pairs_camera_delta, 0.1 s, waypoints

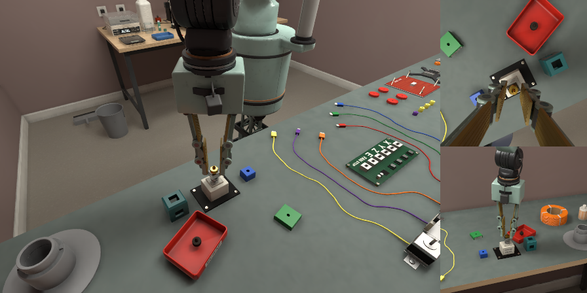R -16 42 536, 1 76 65, -100 -2 3, 29. Camera 487, -1 -77 -64

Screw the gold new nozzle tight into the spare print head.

position x=+0 y=+0 z=+0 rotation rx=-0.5 ry=-26.0 rz=-21.9
